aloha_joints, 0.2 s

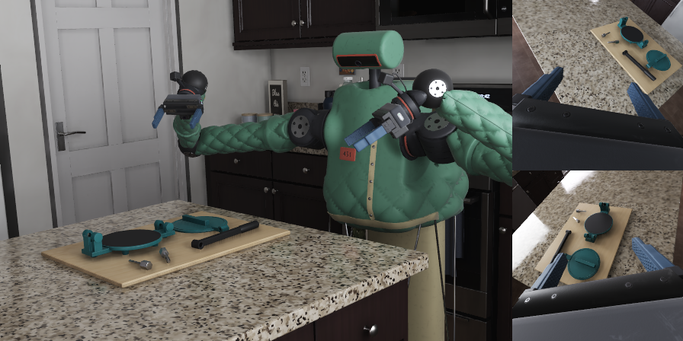R joints 15 80 18 139 -98 66 27, 580 -377 1206, 78 35 -52, 42 -91 2, 110. L joints 51 69 -20 126 -87 67 3, 666 317 1203, 59 -61 -54, -73 -68 -4, 110. Torso joints 587. Base. Camera 1943 1149 1427, -74 -65 -18, -66 75 -4
[0.887, 1.198, -0.346, 2.199, -1.514, 1.165, 0.046, 1.00, 0.254, 1.398, 0.316, 2.423, -1.712, 1.144, 0.467, 1.00, 0.587, 0.000, 0.000, 0.000]

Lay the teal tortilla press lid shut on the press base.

[0.940, 1.117, -0.448, 2.174, -1.507, 1.128, 0.019, 1.00, 0.251, 1.393, 0.320, 2.424, -1.714, 1.147, 0.465, 1.00, 0.588, 0.000, 0.000, 0.000]
